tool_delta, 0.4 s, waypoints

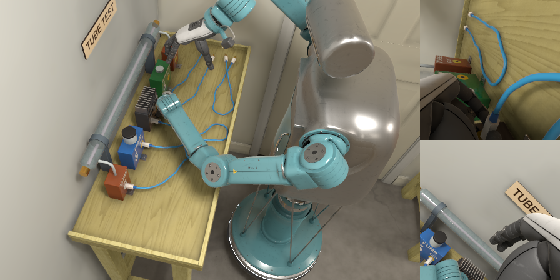R -19 692 750, 0 100 0, -98 0 21, 96, tips 15 -12 123, 21 106 124, 4 106 125. L -141 1078 899, -51 84 16, -29 1 -96, 3, tips 19 -34 106, 18 -58 108, 7 -45 63. Base. Camera 1108, 4 81 58, 100 -5 0

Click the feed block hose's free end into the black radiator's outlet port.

R500501500 L491503505502499504497t500488495i503514492m500500500 B500500500
